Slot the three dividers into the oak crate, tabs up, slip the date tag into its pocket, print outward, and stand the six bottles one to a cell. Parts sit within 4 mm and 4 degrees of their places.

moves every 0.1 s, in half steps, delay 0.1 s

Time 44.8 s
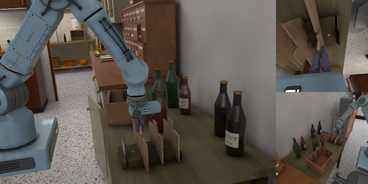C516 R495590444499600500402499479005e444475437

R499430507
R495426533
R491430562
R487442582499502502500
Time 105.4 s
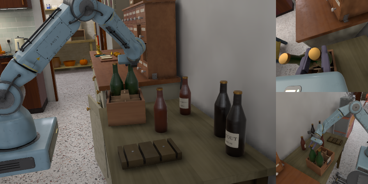C516 R489555575489550586599502511028e450483480

R498502499
R498502499
hold
hold
R502504501500500500517
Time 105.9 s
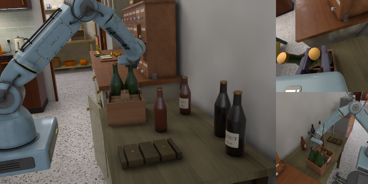C516 R488556575489550586599502511028e450484480

hold
R502502501
hold
hold
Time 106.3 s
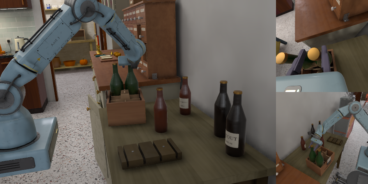C516 R489556575489550586599502511045e451484480

R504492493
R508482485
R513466476
R518458470500500500505
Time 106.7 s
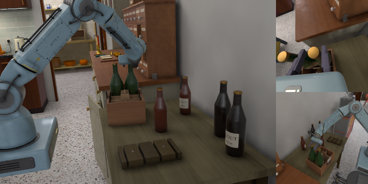C516 R490553573489550586599502511045e449482478

R536468462
R560488459498502499500
R580512461494512500500
R590526461492526501500
